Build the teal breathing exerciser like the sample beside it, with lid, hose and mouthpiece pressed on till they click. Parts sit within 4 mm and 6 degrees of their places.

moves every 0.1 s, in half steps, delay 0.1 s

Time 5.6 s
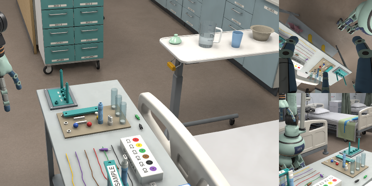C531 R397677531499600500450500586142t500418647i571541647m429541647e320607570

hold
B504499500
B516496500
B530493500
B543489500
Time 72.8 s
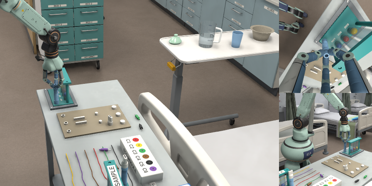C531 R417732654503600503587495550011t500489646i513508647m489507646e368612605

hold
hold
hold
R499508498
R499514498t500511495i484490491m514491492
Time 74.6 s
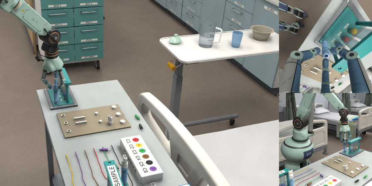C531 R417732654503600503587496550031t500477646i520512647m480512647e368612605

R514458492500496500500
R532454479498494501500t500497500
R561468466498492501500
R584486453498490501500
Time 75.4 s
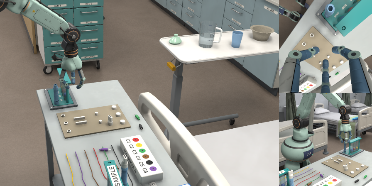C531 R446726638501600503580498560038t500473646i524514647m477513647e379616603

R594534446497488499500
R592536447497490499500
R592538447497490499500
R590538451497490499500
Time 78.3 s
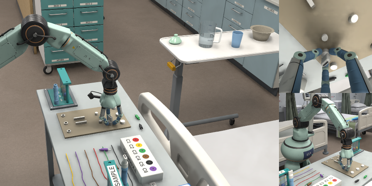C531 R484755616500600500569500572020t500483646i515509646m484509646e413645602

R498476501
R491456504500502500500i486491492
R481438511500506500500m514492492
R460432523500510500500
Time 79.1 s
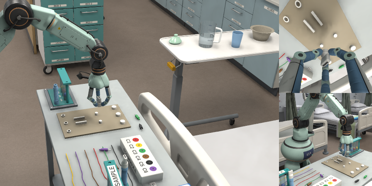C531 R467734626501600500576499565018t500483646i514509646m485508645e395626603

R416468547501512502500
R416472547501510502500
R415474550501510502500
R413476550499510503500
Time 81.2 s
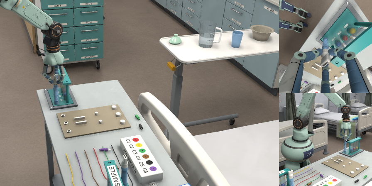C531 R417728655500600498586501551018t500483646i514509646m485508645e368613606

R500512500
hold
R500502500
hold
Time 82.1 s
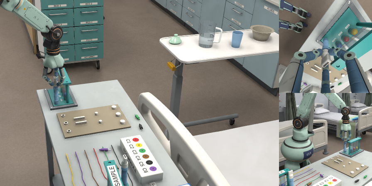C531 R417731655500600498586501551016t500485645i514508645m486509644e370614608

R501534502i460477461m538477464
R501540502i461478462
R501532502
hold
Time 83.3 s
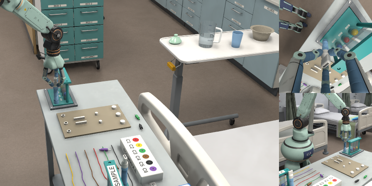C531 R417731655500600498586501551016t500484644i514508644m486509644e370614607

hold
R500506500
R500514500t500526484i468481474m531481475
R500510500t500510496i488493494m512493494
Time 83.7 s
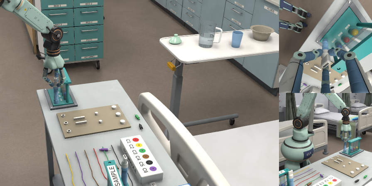C531 R417732655500600498586501551016t500484645i514508644m486508644e370614608

Rt500499500i501500500m500501500
Rt500497499i502502500m498502500
Rt500497499i503502500m498502500
hold
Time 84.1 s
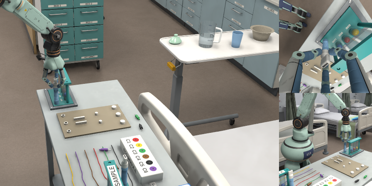C531 R417733655500600498586501551023t500481645i516509645m483510645e370614608

Rm499501500
hold
R500498500i501501500
R500490500t500497501i502502501m498501501
R500478500i503502501m497501501
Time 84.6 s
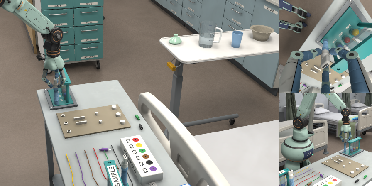C531 R417732655500600498586501551026t500480645i518510645m482511645e370614608

R500460500t500496502
R499442498i503501501m497501501
R496432495t500498501i502501501
R489428490t500493501i507504501m493504501
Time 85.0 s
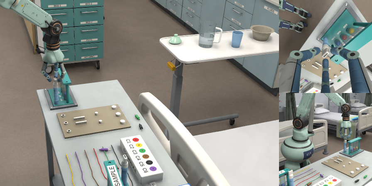C531 R417720655500600499586500551033t500476646i521512646m479512646e365611603

R473432475t500481500i516509500m484509500
R458442460i515509500
R454452457
R458462460m495503500
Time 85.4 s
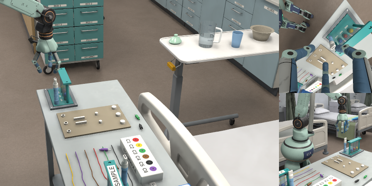C531 R409707647501600499586500551066t500458647i535520646m465520646e354606592

R470476472t500499500i502501500
R482486484
R492494493
R499498498
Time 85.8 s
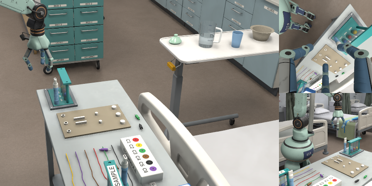C531 R404703643500600499586500551070t500457647i537521646m463521647e349605587

hold
hold
hold
hold
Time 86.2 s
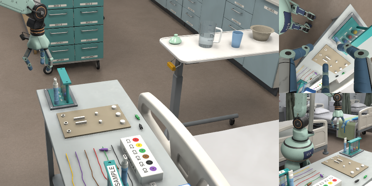C531 R405703643500600498586501551070t500457647i537521646m463521647e349605587

hold
hold
hold
hold
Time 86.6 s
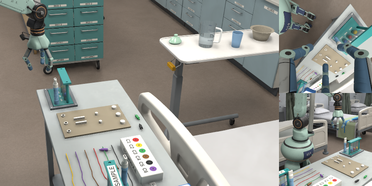C531 R405703643500600498586501551070t500457647i537521646m463521647e349605587

hold
hold
hold
hold
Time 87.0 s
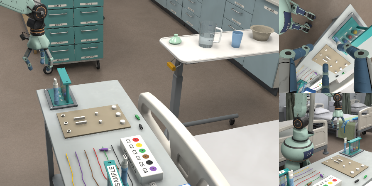C531 R405703643500600498586501551070t500457647i537521646m463521647e349605587

done
